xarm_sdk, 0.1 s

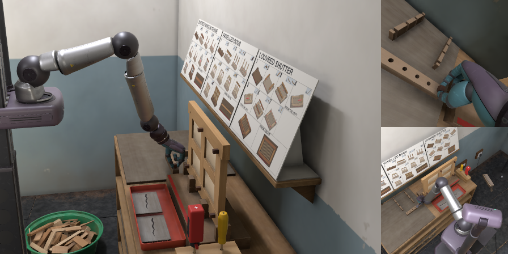R 604 -1 818, 0 0 -100, 100 -5 0, 1, tips 15 36 124, 17 59 125, 6 44 70, -10 40 62, -21 39 56. Camera 156 -1708 1653, 27 90 -35, 96 -28 3
arm.set_servo_cartesian([603.9, -0.9, 818.5, -179.9, 0.1, 87.0])
arm.set_gripper_position(8)
arm.move_thumb(15.3, 35.6, 124.0)
arm.move_index(16.6, 58.9, 125.1)
arm.move_middle(6.3, 44.2, 69.8)
arm.move_ring(-9.8, 40.0, 61.9)
arm.move_little(-20.6, 39.2, 55.7)

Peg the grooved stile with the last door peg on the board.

arm.set_servo_cartesian([603.4, -0.3, 841.7, -179.9, 0.1, 87.0])
arm.set_gripper_position(0)
arm.move_thumb(16.1, 44.8, 121.4)
arm.move_index(17.8, 49.8, 122.2)
arm.move_middle(6.3, 44.2, 66.8)
arm.move_ring(-9.8, 40.0, 58.9)
arm.move_little(-20.0, 39.9, 54.0)
